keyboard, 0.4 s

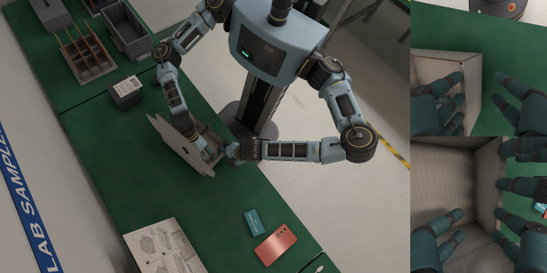R 18 1026 354, 34 88 -33, 65 -47 -59, 41, tips 19 -28 131, 19 29 131, -19 27 131, -19 -29 131. L 116 1025 369, -28 93 25, 68 38 -62, 42, tips 19 29 131, 19 -30 131, -19 -30 131, -19 28 131. Base. Camera 1102, 2 91 40, 100 -2 0

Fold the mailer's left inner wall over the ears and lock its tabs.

R> a18 r31 w18 i1 x6 index 0 12 2 middle 0 -1 0 L> d1 r36 x8 index 0 -2 0 middle 0 -2 0
